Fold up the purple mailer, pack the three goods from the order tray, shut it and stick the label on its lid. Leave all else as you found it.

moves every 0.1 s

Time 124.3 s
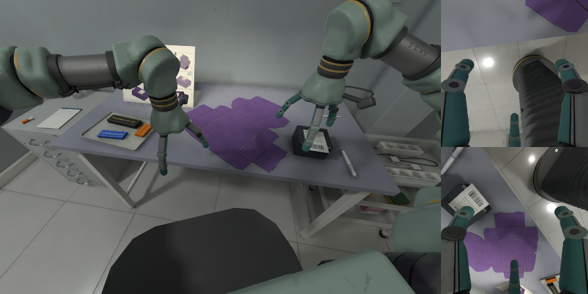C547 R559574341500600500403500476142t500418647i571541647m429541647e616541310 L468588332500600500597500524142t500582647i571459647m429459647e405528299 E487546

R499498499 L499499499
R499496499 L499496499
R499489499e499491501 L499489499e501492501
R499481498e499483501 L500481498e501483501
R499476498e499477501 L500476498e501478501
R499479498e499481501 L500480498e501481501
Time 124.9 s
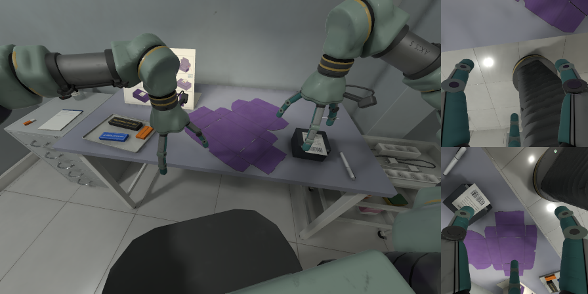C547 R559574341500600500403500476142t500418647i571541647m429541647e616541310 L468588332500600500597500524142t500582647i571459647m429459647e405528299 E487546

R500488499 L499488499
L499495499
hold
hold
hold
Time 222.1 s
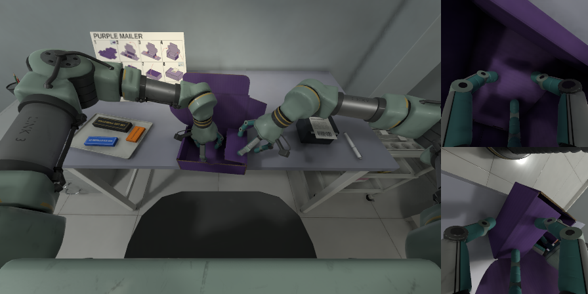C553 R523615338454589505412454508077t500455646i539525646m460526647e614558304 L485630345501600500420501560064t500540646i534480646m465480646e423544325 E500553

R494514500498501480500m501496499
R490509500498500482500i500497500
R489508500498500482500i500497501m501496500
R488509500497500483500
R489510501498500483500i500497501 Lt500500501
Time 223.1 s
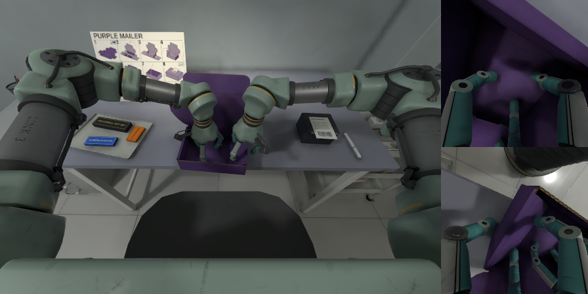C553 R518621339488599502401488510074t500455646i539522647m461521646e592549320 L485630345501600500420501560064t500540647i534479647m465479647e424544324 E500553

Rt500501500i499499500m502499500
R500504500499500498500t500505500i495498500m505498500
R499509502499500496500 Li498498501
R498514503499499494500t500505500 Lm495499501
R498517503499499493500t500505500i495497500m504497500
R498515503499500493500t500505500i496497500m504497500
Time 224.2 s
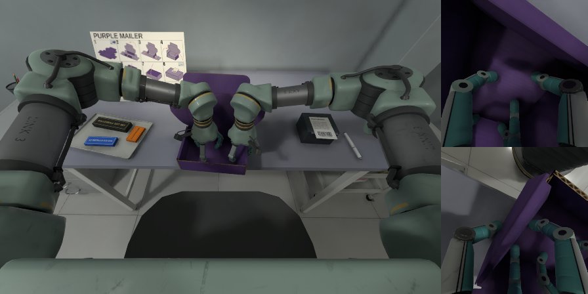C553 R517628341499600500400499509052t500468647i530518647m470518647e583551323 L486630345501600499420501560064t500540646i534480646m465480647e424544324 E500553

R503499502t500499500i495496500m504497500 Lt500500501
R504498503i495496500m504497500
R504497502i495496499m504496500
R504496503i494495499m504496500
R504495502i494495499m504496500
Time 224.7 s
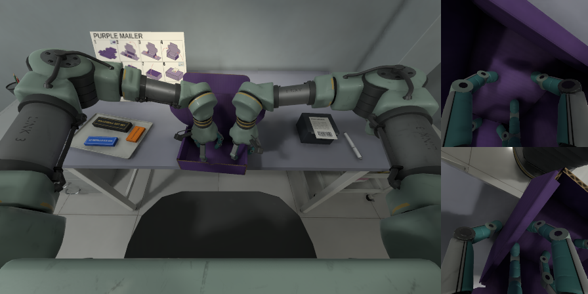C553 R519627342499600500400499509045t500467647i525516647m475515647e584550323 L486630345501600499420501560064t500540647i534480646m465480646e424544324 E500553

R504495502m505496499
R504495501i495496499m505496499
R504496500i495495499m505496499
R505496499i495495499
R505497499i495495499m504495499
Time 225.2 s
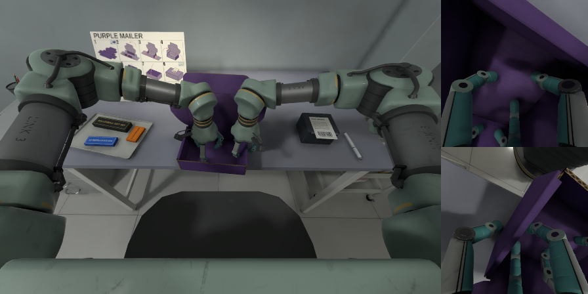C553 R520626342499600500400499509039t500467647i521514648m480514647e585549322 L486630345501600499420501560064t500540647i534480646m465480646e424544324 E500553

R504497499i495494499m504495499 Li500499502
R503497499i494494499m504494499
R503497499i494493499m505494499
Ri493493498m505494499 Lm495500501
Ri493492498m505493499
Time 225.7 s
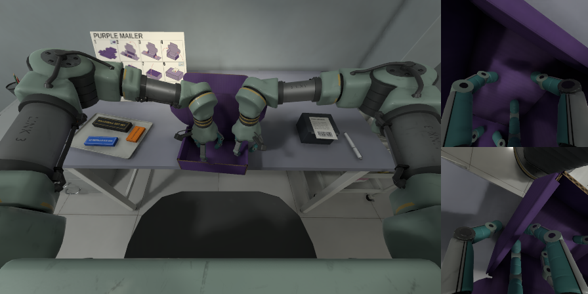C553 R520625342499600500400499509036t500467647i517514649m482514648e586548322 L486630345501600499420501560064t500540647i534480647m465480647e424544324 E500553

R502499499500500499500i493492498m506493499
Ri493492498m507493498
Ri492491498m507492498 Lm496500501
Ri492491498m508492498 Li501500501
Ri491491497 Li502500501
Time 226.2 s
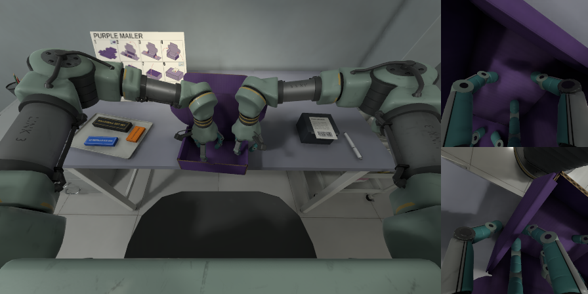C553 R520624342499600500400499509032t500467647i514513650m485512649e586548322 L486630345501600499420501560064t500540647i534480647m465480647e424544324 E500553

Ri490490497m508492498
Ri490490496m509491497
Rm509491497 Lm497501501
Rm510491497
Rt500509498i483486490m516487490
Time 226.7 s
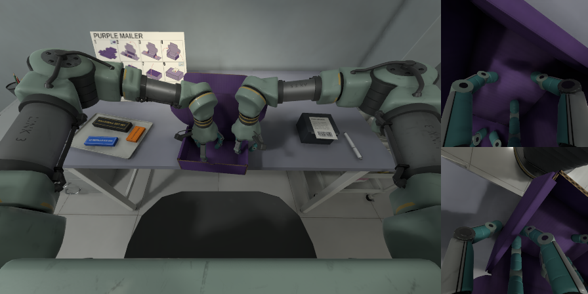C553 R520624342499600501400499509026t500467647i511511650m489511650e586548322 L486630345501600499420501560064t500540647i534480647m465480647e424544324 E500553

Rt500519493i473480480m526481480 Li503500501
Rt500525489i467476471m531477471
Rt500520491i470478473m528479474 Lm498502501
Ri471478474m528479475 Li504501501
hold
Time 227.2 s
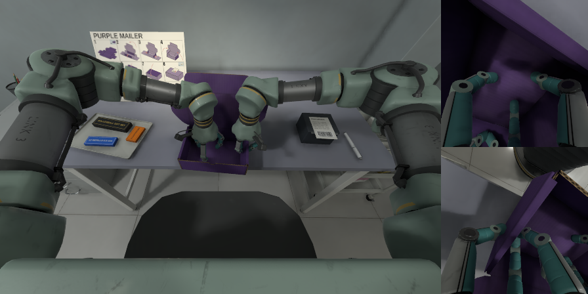C553 R520624342499600500400499509008t500477644i505504647m494504646e586548322 L486630345501600500420501560064t500540647i533479646m464479647e424544324 E500553

Rm528482476 Lm499503501
Rt500517492i471483475 Li505502501
Rt500515493
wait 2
R500497499m528487477
R500496499e497495501 Li505502502m499503501
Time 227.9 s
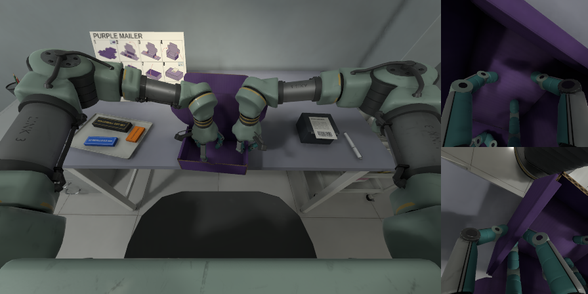C553 R521624342500600500400500509004t500480643i504500646m495500645e586548322 L486630345501600500420501559064t500540647i534480646m465479647e424544324 E500553

R500494499
Rt500515493
R500494499m529487477 Lt500499500
Lm499503500
Ri470485475
Rt500516492m529486476 Li505501501
Lm499504500
R500496500t500515493i470486476m529487477 L496500498t500508500i513498501m492499501
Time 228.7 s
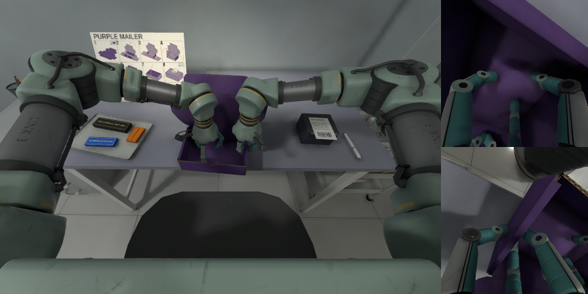C553 R521625342499600500400499509004t500480644i504500647m495500646e586547322 L486631345501600499420501559064t500540647i534480646m465480646e424545324 E500553

R500497500i471486476m528487478 L496485498501501501500t500519499i522492500m483493500
R500499500t500514493i471486477 L497466496502505501500t500528499i532486498m472486499
R499501499m528488479 L499446493504513501500t500519500i522487498m477487499
R499503498m527488479 L501441485506522501500t500509500i506493499m491492499e497453491
Ri472487477 L504447476508528502500t500501500i496499500m501498499
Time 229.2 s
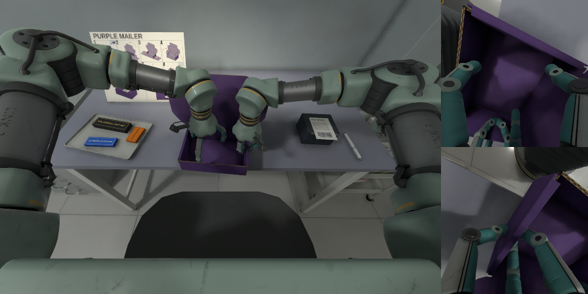C553 R521625342500600500400500509005t500479644i504499647m495499646e586547321 L485619343500600502425499566120t500566646i563467646m440468647e422534322 E500553

R500502498i472487478 L509462467508532502500t500499500i493501501m504500500
Rt500514493 L514477458508533502500m503500500
L518488452508534501500
L520494449508534501500
L526496450508533501500
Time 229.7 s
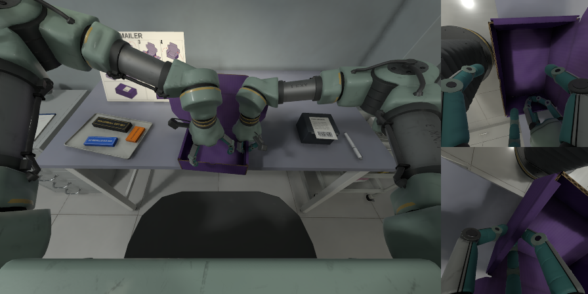C553 R521625342500600500400500509005t500479644i504499647m495499646e586547321 L491606326503599516469486594114t500565646i556467647m443467646e425521319 E500553

L535498454507531501500
L544501461507527501500
L550505470505521501500e559499504
L550510482504515501500e557505503
L548514494e550512503
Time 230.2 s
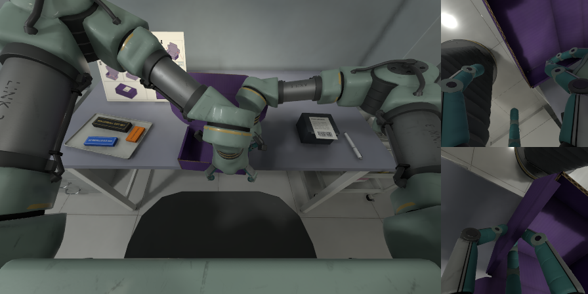C553 R521624342500600500400500509005t500479644i504499647m495499646e585547322 L509607311508597523506476597114t500565646i556467647m444467646e447518321 E500553

L538517502e535517504
L523517504e521517504
L509515502500500499500e509514503
hold
L499503499
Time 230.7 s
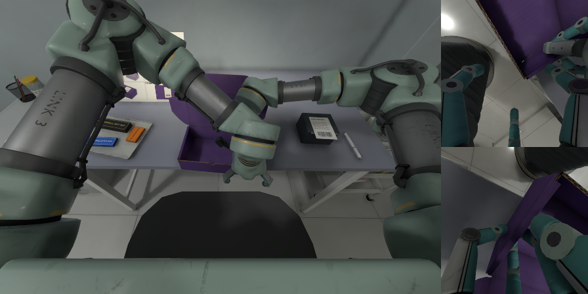C553 R520625342500600500400500509005t500479644i504499647m495499646e585547322 L520613312509597523509476597114t500565646i556467647m444467646e458524322 E500553

hold
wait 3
L498499499
hold
L498499500
hold
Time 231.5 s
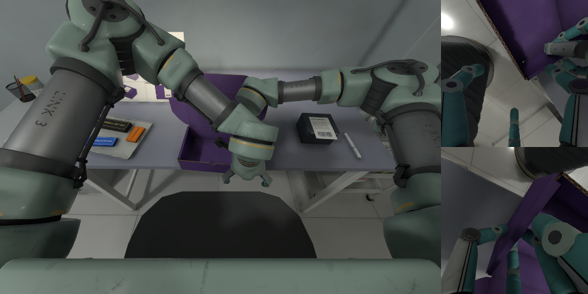C553 R521625342500600500400500509005t500479644i504499647m495499646e585547322 L519614312509597524509476597114t500565646i556468647m444467646e457524322 E500553

hold
L499499499
Rt500514494i473488479m526489480
Rt500513495i474488481m525489482 L500503499
Rt500512495i475489481m524490482 L500506500
Ri475489482m524490483 L501510500
Rt500511495i476489482 L501510500
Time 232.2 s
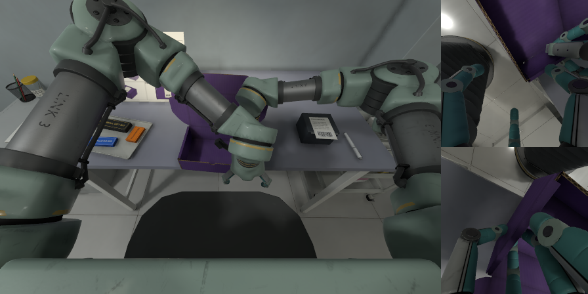C553 R521625342500600500400500509005t500479644i504499647m494499646e585547322 L519615312509597523509476597114t500565646i556467647m444467646e458526323 E500553

R500502499m523491484 L501510499
R500503499i476490483 L501510499
L500511499
R500503499 L500513500t500498501
R499504499t500511496i477490483 L499514501t500497502
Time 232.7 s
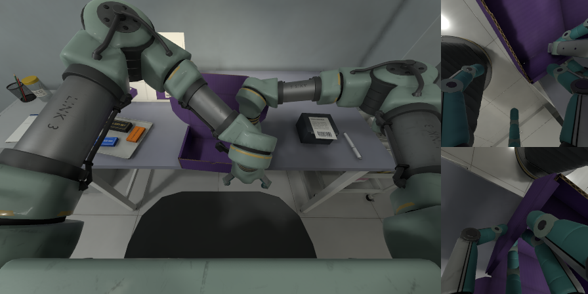C553 R521625343500600501400500509005t500479644i504499647m494499646e586548322 L520618313510596527508472596116t500568645i556468647m444467646e460528324 E500553

L499514501t500496502
R499504499t500510496 L499514501t500495502
R500504499 L500515501t500493503
Rm523491484 L500515501t500492503
R499505499 L499515502t500491503
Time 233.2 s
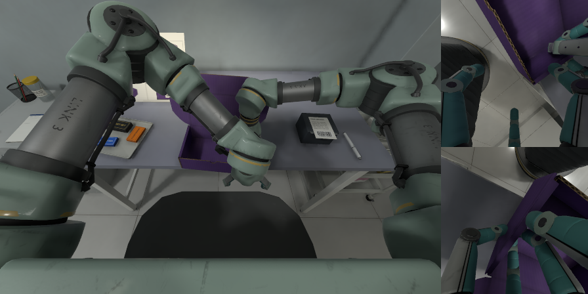C553 R521625343500600501400500509005t500479644i504499647m494499647e585548323 L520620313511595530507469595118t500571645i556468647m444467646e461529324 E500553

L499514502t500489503
Lt500487503
Lt500486504
Lt500485504
Lt500484504
R500500501500500500500 Lt500483503
Lt500483503
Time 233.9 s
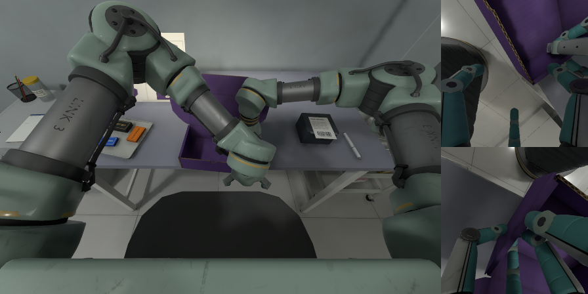C553 R521625343500600501400500509005t500479644i504499647m494499646e585548323 L520620313511594532507467594117t500569646i556468647m444467646e462529324 E500553

Lt500482503
Lt500482503
R500500500 Lt500481503
hold
Rm522491484 Lt500480502
Ri478490483 L498515500t500480502
Rm521491484 Lt500479502
Ri479490484
Ri480490484m520491485 Lt500479502
Rm519491485
Ri481490484 Lt500478502
Rt500507498i490494492m510495492 L497509499t500484501i495503500m507504500
Rt500501500i503499499m497499499 L496492499i490506500m511507501
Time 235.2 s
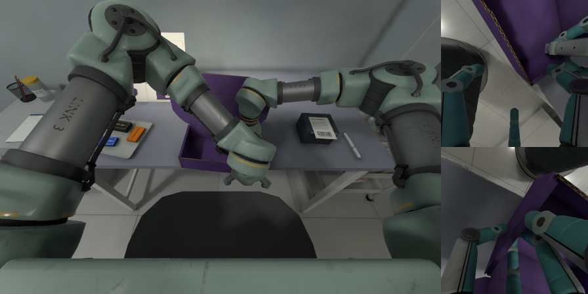C553 R521625343500600501400500509006t500478644i504499646m494499646e585548323 L521619314511594532507467594115t500567646i556468647m444467646e462528324 E500553

R500500500t500499500i506500500m493500500 L488477500t500485501i490506500m511507501
R501502499500501500500t500497500i508501501m492501501 L472466502491500502500t500487500i490506500m511506500
R501499497500502500500t500496500i508501501m492501501 L456465505493494500500i490506500m510506500
R501488496500503500500t500493501i509504501m491505501 L450472508493483499500t500498500i490506500m510506500e442483496
R500476497t500484501i520514500m481514500 L453481511491473499500t500496500i490505500m504503500
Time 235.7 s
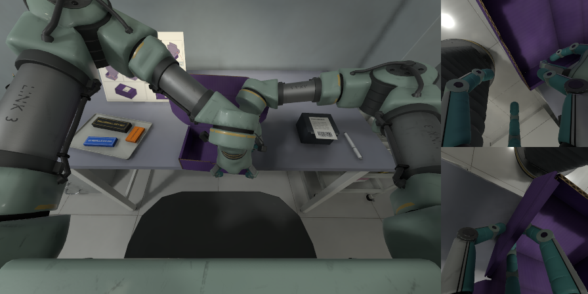C553 R521625342500600500401500511021t500473645i513501647m485501646e586548321 L508608314508597523502477597080t500552646i540477647m461477647e444520322 E500553

R500468499t500477502i524518500m478518501 L461489513490466499500t500493500i496502500m505503500
R500467499t500483501i519515500m482515500 L466492514490464499500t500489500i496502500
R500466499t500493501m491508500 L469495514491463499500t500496500i494504499m507504499
R505467498500499502500t500502500i503504500 L472495518491464499500t500499500i498501500m502501500
R519469497502497506500t500505500m500501500 L478498527491464499500t500497499i497502499m504502499
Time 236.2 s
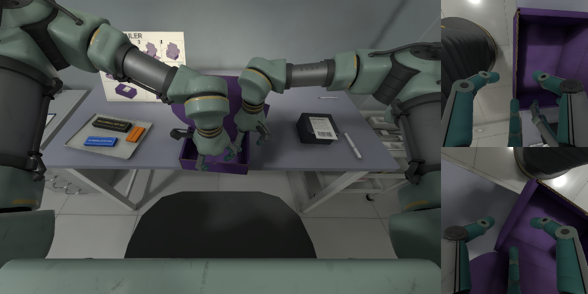C553 R522611342500600500401500512068t500454647i536519647m465519647e587539320 L493605320501599511452491587063t500544647i532481646m467482646e427522320 E500553

R532475497504493511500t500506500i499501500 L487502539492467499500t500487498i488507497m512507497
R538483498507489518500t500505500 L501507552493473500500t500496500i501499500m499499500
R536490500509485524500 L511516554495480500500
R534494501511483527500i499500500m501500500 L513528546497487500500
R533494501511482528500 L509542530498491500500
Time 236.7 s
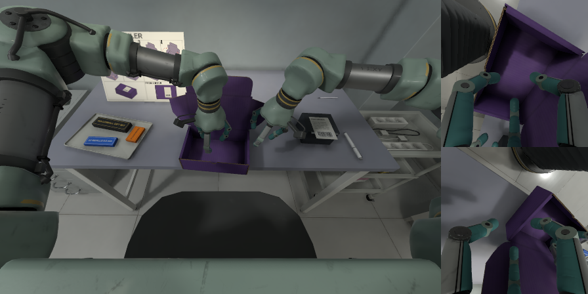C553 R535604342472596508404473494064t500460647i535520647m465519647e613543305 L492610340500600500422500563059t500539646i532481646m468481646e427530322 E500553

R532493501512483527500 L504552515
R531493502511483527500 L501554505i501500500
R531495504512483527500 L499549499
R529496512511485527500 L499536498
R524498528509488524500 L499521499
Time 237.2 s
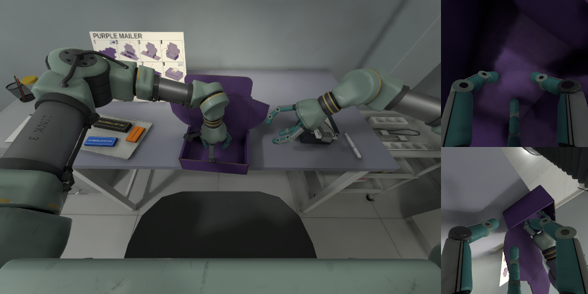C553 R547602344434575510427441465063t500461647i534520647m466519647e631555284 L493630344500600500420500560061t500539646i534481646m467481646e430545325 E500553

R517499543507493520500
R510502555504496515500 Li500499501
R504503558503498512500 L498510499m498498501
R498504557502499511500 Li500498502
R490504547502500512500 Lt500497500i496501500m503502500
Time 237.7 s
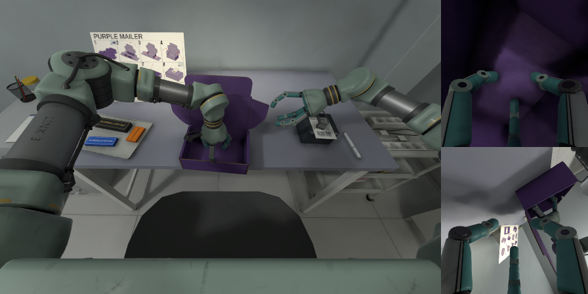C553 R552602366418556509446428456063t500461647i534520647m466519647e623564294 L493630345500600500419500559061t500539646i534481645m467481645e430546326 E500553

R477504529502501514500 Lt500494499i491504499m508505499
R466503512502501515500 Lt500492499i490505499m509506499
R460504502502501515500 Lt500493499
R463503499502501513500 Li494503500m505503500
R476502499 Lt500496500i498501501m500500501
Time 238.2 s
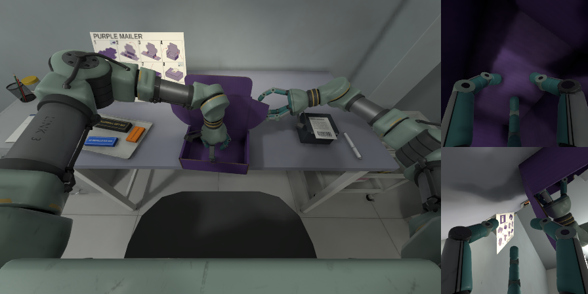C553 R539603373408537511462419454063t500461647i534520647m466519647e615574300 L493631345500600501419499559050t500537645i528484644m474485644e431546326 E500553

Lt500498500i501500501m497498501
Lt500499501i503499502m496498502
Lt500500501i503498502m495497502
R499499499500500500500i499500499 Li504498502m494497502
R499499496 Lt500501501i505498502
R498498487500499500500e507497494
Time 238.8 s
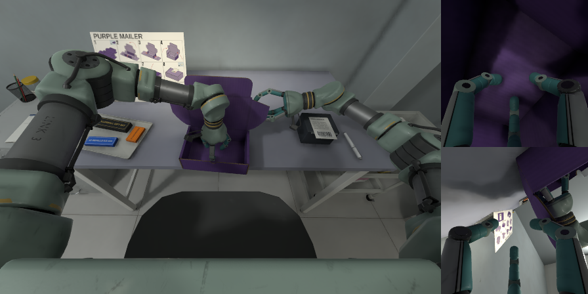C553 R536603373407534511465419454062t500461647i533519646m466519647e614576300 L493631345499600501419499559050t500537646i527484644m474485644e431545326 E500553

R497497479500498500500 Lm493496502
R495497473i501501500 Li505497502
R492497472500498500500
R487498474i503502501
R482499478i504503501
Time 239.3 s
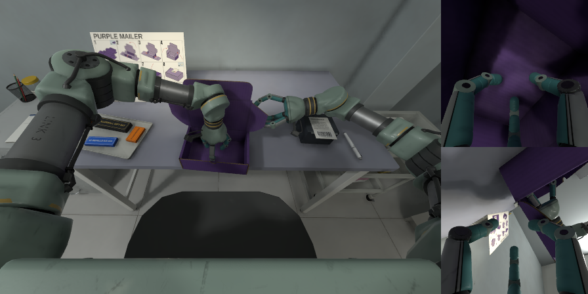C553 R534603363406534509466419453060t500461647i531517646m466519647e620575294 L493631345499600501419499559051t500537646i528484644m473484645e431545326 E500553

R477500483i505504501
R473499489i505504501
R470499495
R471499500i507506502
R480499502i507506502
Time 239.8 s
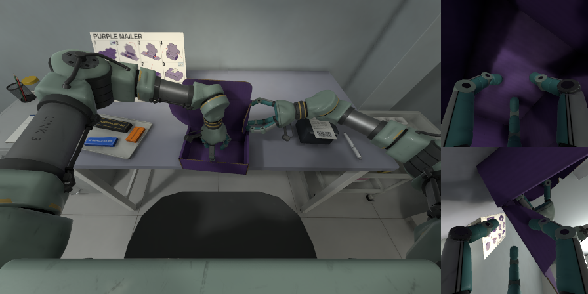C553 R524603359406534509466419453063t500461647i534519646m466519647e618576295 L493631345499600501419499559052t500537646i528484644m472484645e431546326 E500553

Ri504505501
hold
Ri499502500
Ri498500500
Ri497500500
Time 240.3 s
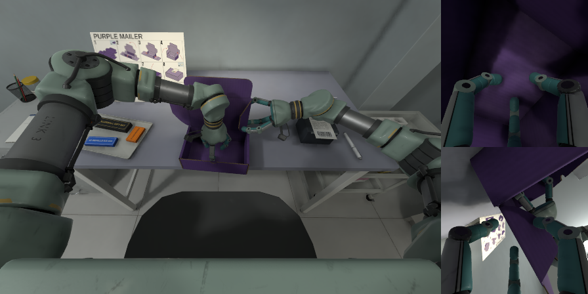C553 R522603359406534509466419453066t500461647i538522647m466519647e617576297 L493631345499600501419499559052t500537646i528484644m472484645e431546326 E500553

R498500498t500505500i500501500m505498500
R495500494i500500499
R493500492t500505500m505498500
R491499494t500505500m505497500
R491499499500500500500t500505500m504497500
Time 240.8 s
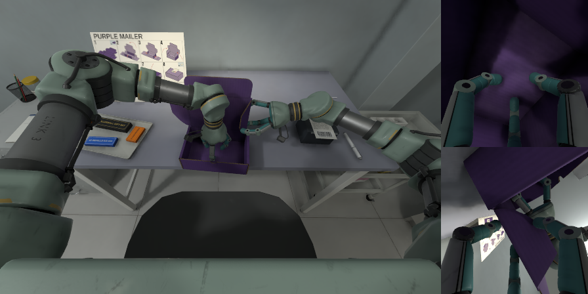C553 R520603357406534509466419453058t500466647i538522646m471517647e618576296 L493631345499600501419499559052t500537646i528484644m472484645e431546326 E500553

R491499502t500505500m504497500
R491499503t500505500m505497500
R491499503t500505500m505498500
R491499502t500505500i500501501m505498500
R493499502t500505500m505498500
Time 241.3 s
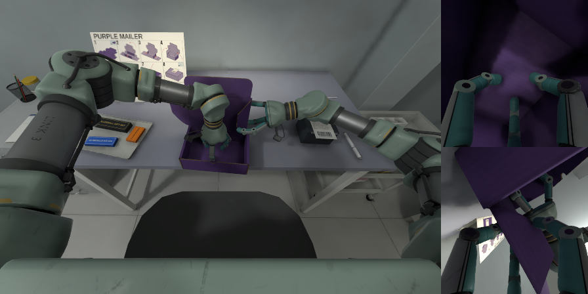C553 R517603358406534508466419453048t500474647i538522646m478513647e616576298 L493631345499600501419499559052t500537646i528484644m472484645e431546326 E500553

R494499502t500505500m504497500
R496499503t500505500i499500500m505497500
R496499503t500506500i499500500m505497500
Rt500500499i499500500m505497500
R497499502t500498500i499500500m505497500
